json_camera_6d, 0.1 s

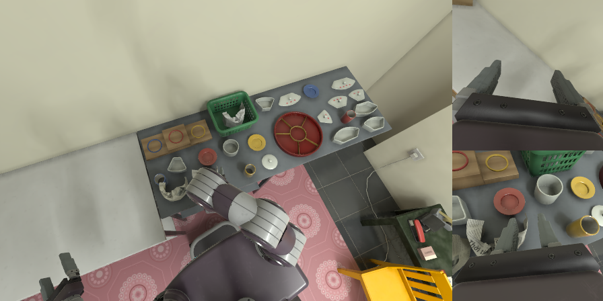R -44 99 1000, 2 -46 89, 97 -22 -14, 38. L -553 385 691, -69 -54 49, 61 -79 -1, 94. Base. Camera 1092, 4 -36 -93
{"right": {"position": [-0.044, 0.099, 1.000], "rotation": [-0.257, -0.859, -0.442, 0.966, -0.219, -0.138], "gripper": 0.038}, "left": {"position": [-0.553, 0.385, 0.691], "rotation": [-0.387, -0.295, -0.874, 0.614, -0.790, -0.006], "gripper": 0.094}, "base": [0.000, 0.000, 0.000]}

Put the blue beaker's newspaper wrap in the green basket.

{"right": {"position": [-0.045, 0.081, 1.032], "rotation": [-0.278, -0.852, -0.444, 0.961, -0.246, -0.128], "gripper": 0.038}, "left": {"position": [-0.553, 0.384, 0.692], "rotation": [-0.385, -0.296, -0.874, 0.614, -0.789, -0.004], "gripper": 0.094}, "base": [0.000, 0.000, 0.000]}
